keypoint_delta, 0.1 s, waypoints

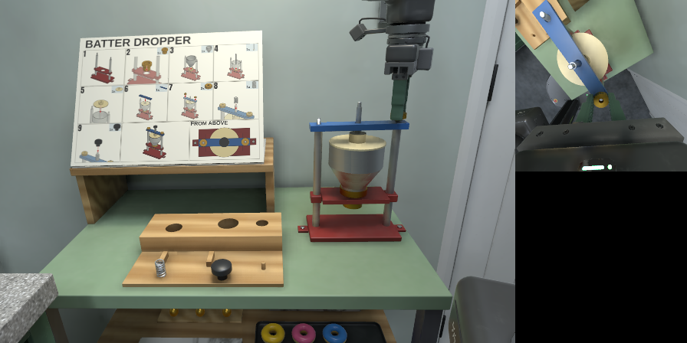R 262 135 639, 0 100 0, 49 0 87, 26. Camera 392, -1 36 93, 100 4 0

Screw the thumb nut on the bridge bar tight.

R501500499489500519509500481
